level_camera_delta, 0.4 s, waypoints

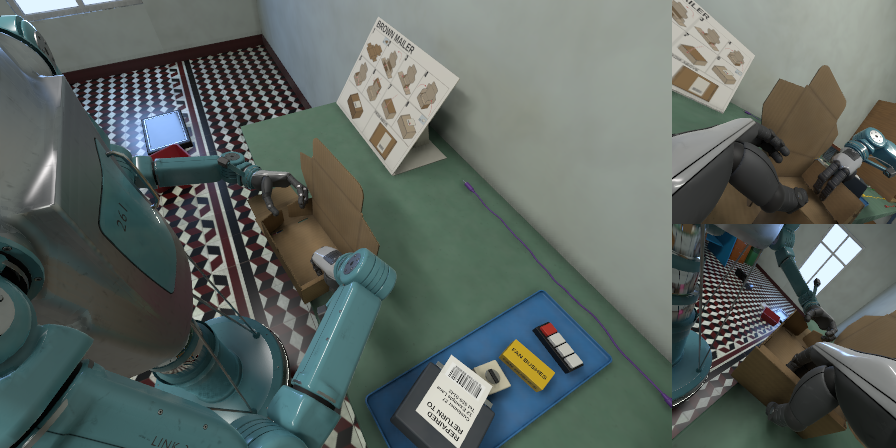R -32 640 330, -3 100 4, -52 -5 85, 33, tips 16 27 123, 21 75 125, 4 76 125. L -131 592 509, 36 14 -92, -93 14 -34, 50, tips 16 -14 124, 21 -79 125, 4 -79 126. Base. Camera 1467, -2 79 61, 100 2 0

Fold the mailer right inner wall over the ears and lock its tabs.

R503502497500500501492t500505500i500495500m500498500 L499512501500500501501t483502498i500501500m497501499 B500500500
